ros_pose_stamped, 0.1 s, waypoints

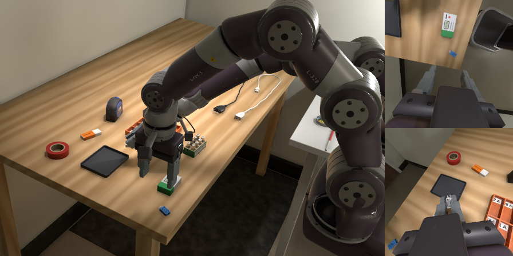R 624 183 77, 53 50 -69, 68 -74 -1, 14. L 441 298 128, 0 -5 -100, -99 -17 1, 62. Camera 16 866 731, 44 -71 -55, -81 -58 11
right_pose: {position: {x: 0.6245, y: 0.1833, z: 0.0769}, orientation: {x: -0.856, y: -0.332, z: -0.368, w: 0.148}}
right_gripper: {position: 0.0139}
left_pose: {position: {x: 0.4408, y: 0.2976, z: 0.1276}, orientation: {x: 0.765, y: -0.644, z: 0.013, w: 0.018}}
left_gripper: {position: 0.0618}

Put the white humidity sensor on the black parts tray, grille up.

right_pose: {position: {x: 0.6309, y: 0.1921, z: 0.0720}, orientation: {x: -0.861, y: -0.314, z: -0.375, w: 0.140}}
right_gripper: {position: 0.0083}
left_pose: {position: {x: 0.4402, y: 0.2976, z: 0.1280}, orientation: {x: 0.764, y: -0.644, z: 0.016, w: 0.019}}
